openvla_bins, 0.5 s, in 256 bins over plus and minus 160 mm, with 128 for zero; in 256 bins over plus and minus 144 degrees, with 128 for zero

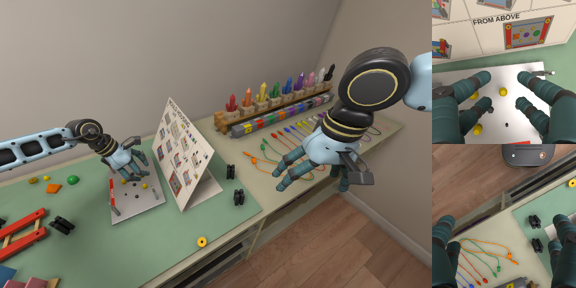R 204 78 372, 0 73 68, -100 0 0, 112, tips 19 -66 131, 19 66 131, -19 66 131, -19 -66 131. L -267 96 611, 38 59 71, 35 62 -70, 30, tips 19 23 131, 19 -23 131, -19 -23 131, -19 23 131. Base. Head 0 43. Camera 611, 0 -73 -68

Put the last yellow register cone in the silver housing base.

128 128 128 128 128 128 255 128 128 128 128 128 128 128 128 128 128 128 128 128 86 89 128 128 128 67 128 128 128 128 128 128 128 128 128 128 128 128 128 128 128 128 128
